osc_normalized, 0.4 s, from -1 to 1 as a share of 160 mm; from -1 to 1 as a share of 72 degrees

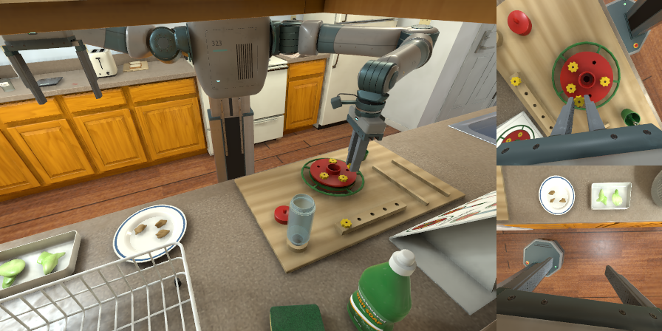R 353 -489 316, 0 0 -100, 0 -100 0, 128. L 566 278 92, 1 0 -100, -97 22 -1, 24. Base. Camera 1059 -147 519, -79 16 -59, 22 98 -3

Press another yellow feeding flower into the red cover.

[0.000, 0.000, 0.000, 0.000, 0.000, 0.000, -1.00, -0.073, 0.028, -0.065, 0.000, 0.000, 0.000, 0.99, 0.000, 0.000, 0.000]
